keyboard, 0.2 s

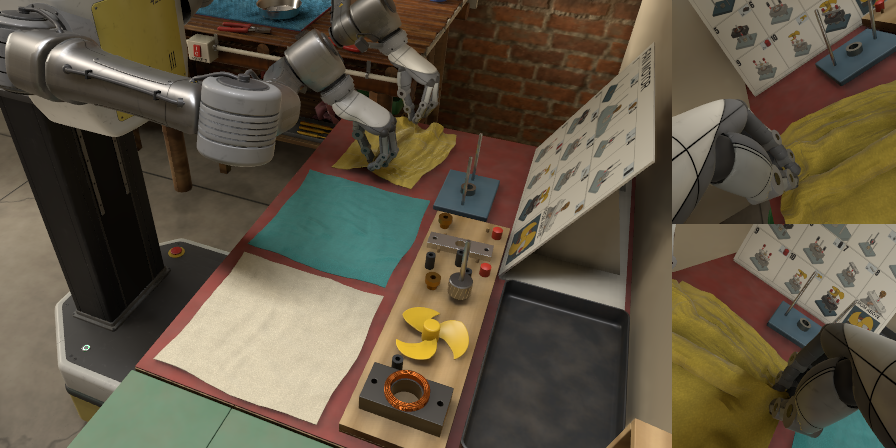R 80 636 994, 5 100 5, 92 -3 -39, 0, tips 18 44 133, 24 59 135, 6 62 135, -11 55 131. L 176 634 1164, -1 100 -8, -92 3 39, 0, tips 18 -48 134, 25 -57 136, 7 -55 135, -11 -56 131. Base. Camera 677, 0 63 78, 100 -1 0

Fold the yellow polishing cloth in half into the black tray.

R> x1 L> r2 s1 i1 thumb -1 9 2 index 1 -6 1 middle 1 -3 1 ring 0 -3 0
